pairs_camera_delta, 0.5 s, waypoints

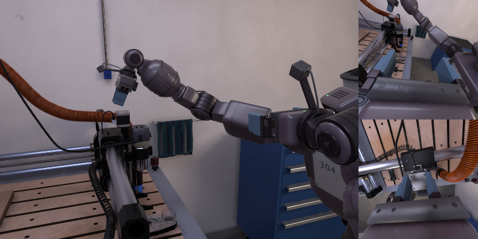R -236 -72 1100, -35 93 11, -32 -23 92, 34. L 198 1 576, -28 -13 95, 96 -11 27, 94. Camera 685, -1 -97 -24

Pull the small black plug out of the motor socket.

R: position x=-35 y=+23 z=-10 rotation rx=+0.0 ry=+0.0 rz=+0.1 grip=-3 | L: position x=+1 y=-1 z=+1 rotation rx=-0.3 ry=+0.2 rz=+0.0
